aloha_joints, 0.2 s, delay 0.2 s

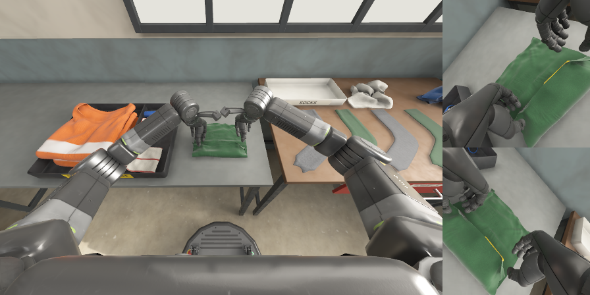R joints 64 27 -66 94 50 -87 46, 504 -87 58, -27 -6 -96, 94 20 -28, 28, tips 15 25 124, 21 69 126, 4 69 125, -12 69 122, -28 71 109. L joints 56 24 -56 92 45 -92 39, 496 94 37, -33 7 -94, -92 20 34, 25, tips 15 -27 124, 21 -66 125, 4 -67 125, -13 -67 122, -28 -68 109. Torso joints 282. Base. Head 0 52. Camera 92 0 561, 57 0 -82, 0 -100 0
[0.978, 0.419, -0.975, 1.607, 0.786, -1.612, 0.685, 0.26, 0.015, -0.027, 0.124, 0.021, -0.066, 0.125, 0.004, -0.067, 0.125, -0.013, -0.067, 0.122, -0.028, -0.068, 0.109, 1.122, 0.479, -1.144, 1.645, 0.878, -1.511, 0.797, 0.30, 0.015, 0.025, 0.124, 0.021, 0.069, 0.126, 0.004, 0.069, 0.125, -0.012, 0.069, 0.122, -0.028, 0.071, 0.109, 0.282, 0.000, 0.000, 0.000, 0.002, 0.908]

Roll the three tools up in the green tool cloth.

[0.980, 0.424, -0.974, 1.621, 0.777, -1.610, 0.690, 0.25, 0.015, -0.027, 0.124, 0.021, -0.066, 0.125, 0.004, -0.066, 0.125, -0.013, -0.067, 0.122, -0.028, -0.069, 0.110, 1.124, 0.485, -1.144, 1.656, 0.873, -1.507, 0.792, 0.30, 0.015, 0.025, 0.124, 0.021, 0.069, 0.126, 0.004, 0.069, 0.126, -0.012, 0.069, 0.122, -0.028, 0.071, 0.109, 0.282, 0.000, 0.000, 0.000, 0.001, 0.908]
